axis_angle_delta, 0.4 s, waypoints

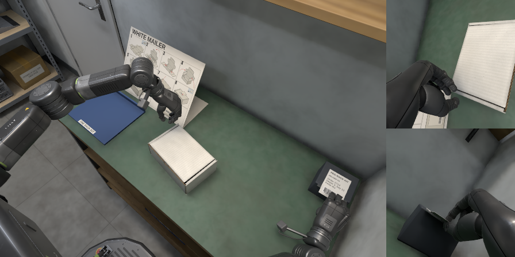R 741 -525 79, 88 -1 -47, 47 4 88, 0, tips 16 43 123, 17 55 126, 6 44 69, -10 41 61, -22 40 55. L 592 77 162, -12 19 -97, -61 76 22, 11, tips 15 -34 124, 21 -59 125, 4 -60 126, -12 -60 122, -28 -62 109. Base. Camera 221 -351 862, 46 38 -81, 63 -77 0

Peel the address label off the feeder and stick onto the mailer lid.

right position: -1.8 -0.2 2.0; rotation: -0.27 0.94 0.22 0.2; thumb: 0.2 1.7 -0.7; index: 0.3 -2.2 -1.0; middle: 0.0 0.0 -0.1; ring: -0.1 0.0 -0.1; little: 0.1 0.0 0.0
left position: 0.0 0.0 0.0; gripper: 1.0; thumb: 0.0 -0.1 -0.1; index: 0.0 0.0 0.0; middle: 0.0 0.0 0.0; ring: 0.0 0.0 -0.1; little: 0.0 0.0 0.0
base: 0.0 0.0 0.0
